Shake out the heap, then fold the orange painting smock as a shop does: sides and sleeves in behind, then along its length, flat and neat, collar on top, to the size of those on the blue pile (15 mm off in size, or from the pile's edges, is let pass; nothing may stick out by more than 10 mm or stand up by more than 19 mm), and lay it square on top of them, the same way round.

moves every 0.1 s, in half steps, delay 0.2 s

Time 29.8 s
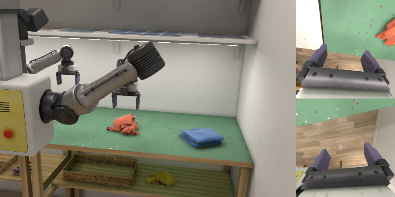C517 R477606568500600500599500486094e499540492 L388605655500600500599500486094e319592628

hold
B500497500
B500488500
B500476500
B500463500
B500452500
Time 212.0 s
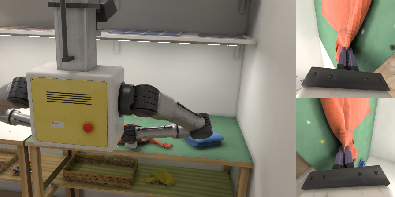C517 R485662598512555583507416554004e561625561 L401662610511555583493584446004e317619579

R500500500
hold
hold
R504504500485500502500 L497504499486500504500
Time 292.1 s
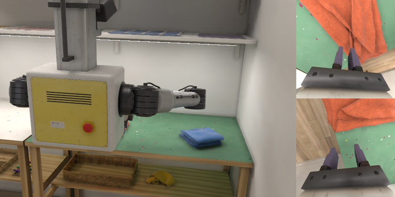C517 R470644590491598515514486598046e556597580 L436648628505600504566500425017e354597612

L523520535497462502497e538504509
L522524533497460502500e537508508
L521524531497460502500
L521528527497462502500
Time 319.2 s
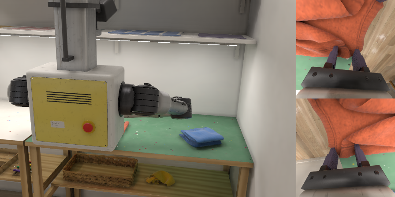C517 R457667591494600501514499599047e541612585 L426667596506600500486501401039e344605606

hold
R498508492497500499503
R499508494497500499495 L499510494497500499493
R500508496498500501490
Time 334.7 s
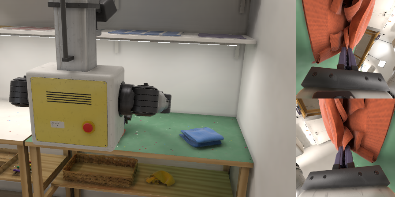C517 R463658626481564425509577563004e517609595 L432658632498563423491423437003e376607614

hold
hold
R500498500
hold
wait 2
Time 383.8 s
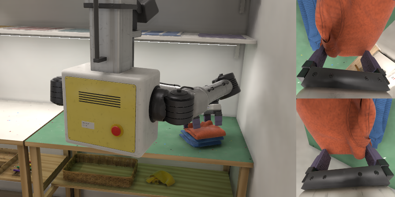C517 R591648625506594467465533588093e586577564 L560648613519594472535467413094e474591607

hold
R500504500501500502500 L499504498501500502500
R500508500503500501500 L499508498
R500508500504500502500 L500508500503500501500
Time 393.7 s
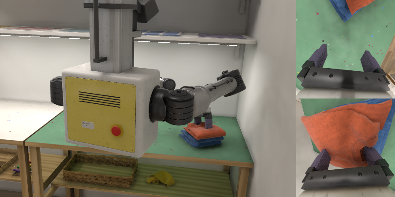C517 R577650618513594469465533588093e590573560 L531643638507599484460488409094e451585620

R497502507
R496502509
R495502510
R495502510
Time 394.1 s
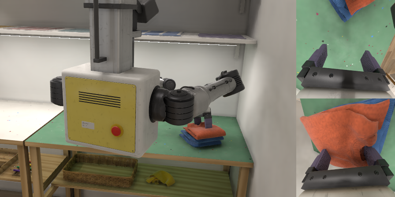C517 R577650619513594469465534587093e589573561 L531644638507599484460488409094e451585620

R495502510
R495502510
R495502510
R495502508
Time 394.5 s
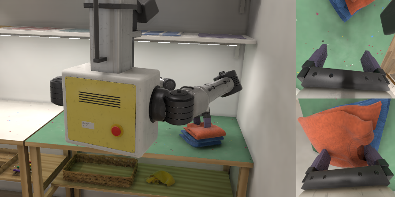C517 R576650622513594468465534587093e587574563 L531643638507599484460488409094e451585620

hold
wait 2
R499502503
R497502507
R495502508
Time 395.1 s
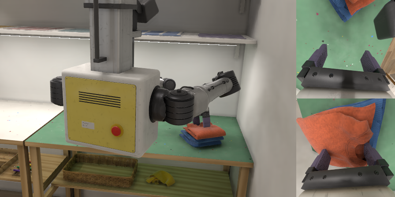C517 R575650623513594469465534587093e586575564 L531644638507599484460488409094e451585620

R495502508
R497502507
R497502507
hold
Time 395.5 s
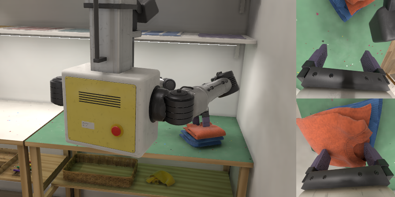C517 R575650624513594469465534587093e585575565 L531644638507599484460488409094e451585620

hold
hold
hold
R500496500 L500500500
R499488503 L503498501
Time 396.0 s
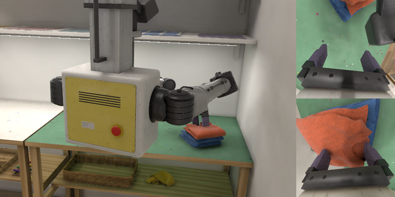C517 R574650625513594469465534587093e584576566 L531644638507599484460488409094e451585620

R500478504501500502500 L504498502500502500500
R504470507 L505498501
R508466509503500501500 L507498500
R510466513505500501500 L507498500500502500500
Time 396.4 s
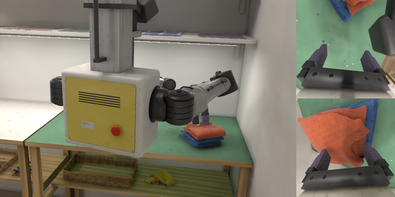C517 R574646626512594469465533587093e584574565 L531643638507599484460488409094e452585619

R514470515508500502500e504480495 L507498500
R520474518509500504500e504484495 L507498500500502500500
R523478523510500505500e505492492 L510496501500504500500
R526480527513500506500e505498497 L512496500
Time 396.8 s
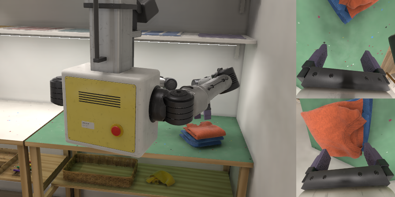C517 R577640629511596473464529589093e585571564 L533643638506599484459488410094e454585619

R526482527513500506500 L513494499499504498500
R526482524512500504500 L516494500
R524484520511500503500 L516494500502504499500
R520486518511500503500 L518494499502504499500
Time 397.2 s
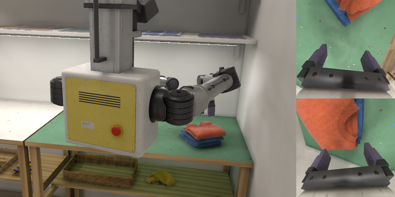C517 R582636634507598482463520591093e586570564 L535642638507598483456488411094e456585618

R518488515509500504500 L521492499500504500500
R514490512509500504500 L521494499500504500500
L513496499
R504500502
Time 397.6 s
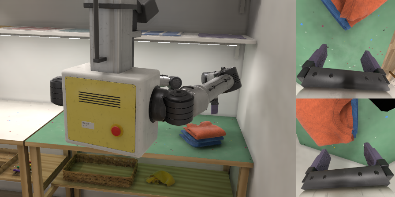C517 R586633638504599489463512592093e587570563 L539640638506598484454488412094e461585615

hold
hold
R500502496497500499500 L508494493498490501500
R499502491495500499500 L516488483496478500500e508488498
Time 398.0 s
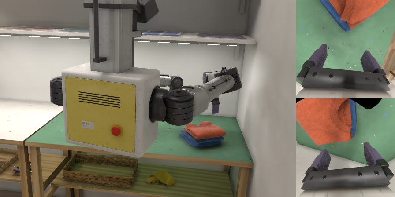C517 R587632638504599491463510592093e587570562 L540640638506598484453489412094e463585614

R499504491493500500500 L520488479494474501500
R499506491493500500500 L519490481495472503500
R501508490493500500500 L521492480495472503500
R502508487495500499500 L523494477495470503500
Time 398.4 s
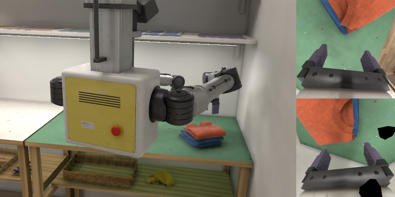C517 R587633637504599487463514592093e587570563 L543638635508598482467485407094e464583614

R502508487495500499500 L524498474494470501500
R502508487493500500500 L526500473494468501500
R502510487491502501500 L527502472493466504500
R502510487493502500500 L530504468493464504500
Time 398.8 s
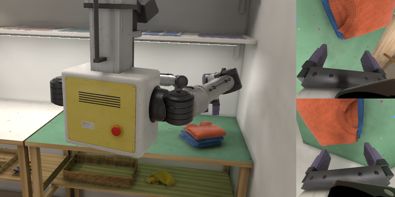C517 R588635634505598482463519591093e587571563 L549637629511597480492481402094e467583612

R503512486493500500500 L531504467495466503500
R502512485493500500500 L528504469495468503500e519494489
R502514485 L526506470495470503500
R503512486496500500500 L524506474495474503500
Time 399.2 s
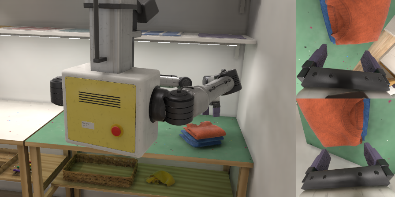C517 R588638631505597476464524590093e587573563 L555638622513597478517476404094e472584609

R506514482496500500500 L521510473494480501500
R504516484497500499500e508498493 L518514475495484503500
R505518485497500499500 L515518479497488502500
R504516488 L511522484498492501500
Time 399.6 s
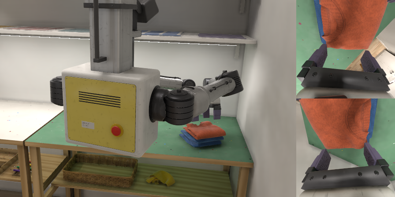C517 R589641628505596474464526589093e589573561 L560640617515596477533473409094e475585606

R504520491 L505524490
R501522495 L502524496
R501522497 L501520497
R501516497 L501516497
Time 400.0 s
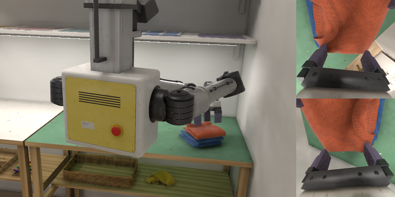C517 R590644626505596473464527589093e590574561 L561644614515596477536473411094e476587605

R501512497 L502514496
R501510497 L501510497
hold
hold
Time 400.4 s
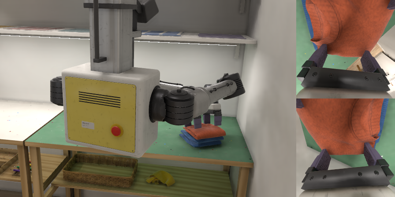C517 R590648625505596473464527589093e590577560 L562648614515596477536473411094e477590604

hold
L502500499
hold
R500502500 L500502500
R500504500 L500506500
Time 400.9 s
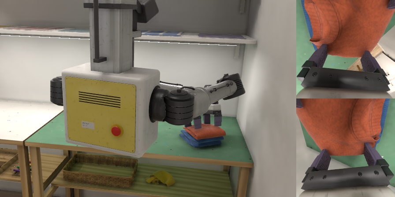C517 R590648625505596473464527589093e590577560 L562648614515596477536473411094e477590604

R500506500 L500506500
R500506500 L500506500
hold
hold
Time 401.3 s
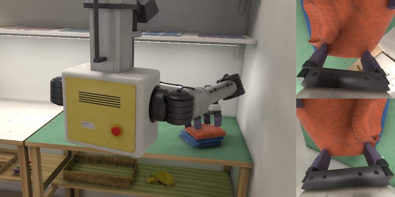C517 R590648625505596473464527589093e590577560 L562649614515596477536473411094e477590604

hold
R500502500 L500502500
R500504500 L498504501
R499504503 L498504504
R498502504 L496504505
R496502505 L497502507
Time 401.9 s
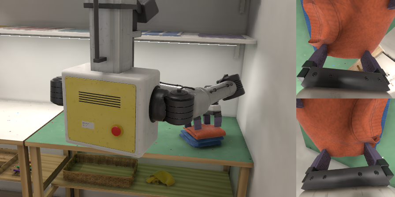C517 R590649625505596473464527589093e590578561 L562649614515596477536473411094e477590604

R497502507 L497502507
R497502507 L497502507
hold
L498500504
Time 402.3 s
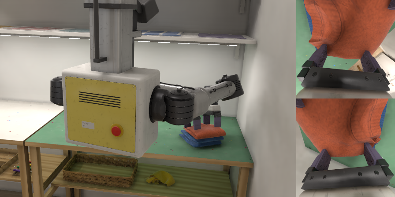C517 R589649626505596473464527589093e589578561 L561649615515596477536473411094e477591604

hold
R498500501
hold
hold
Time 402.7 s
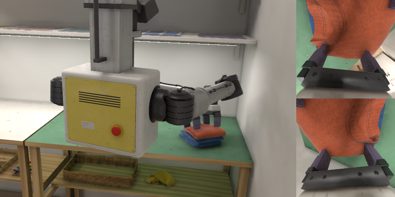C517 R589649627505596473464527589093e589578562 L561649616515596477536473411094e477591604

R500496500 L500494500
R500488500 L499486498
R501478502499500498500 L497476499497500499500
R504470502 L496470498
R507464503497500499500e495476503 L493464497
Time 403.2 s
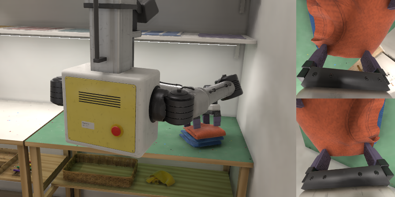C517 R589648627505596473464527589093e589577562 L561647616515596477536473411094e476589605

R508460502 L491460494497500499500
R508460502497500499500 L490462492e488472514
R512464500498500497500 L492464491497500499500
R512468497 L493468485497500502500
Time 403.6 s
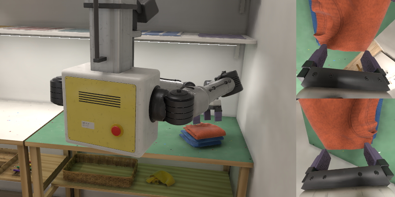C517 R590640627506596471464529589093e588573562 L559640615516595475536471411094e473585608

R512472493498500497500 L494470487497500502500
R509482495 L497482490
hold
hold
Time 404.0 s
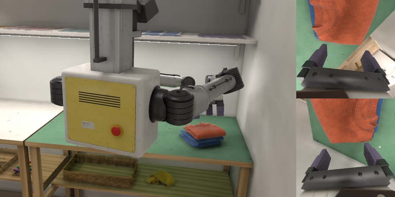C517 R593633626508595470465531588093e589570561 L558633613515595473536470412094e471581609

hold
R505492492499500498500 L500490493497502499500
R509482488498498497500 L500480484496502500500
R513476483498498497500 L503476477496500500500
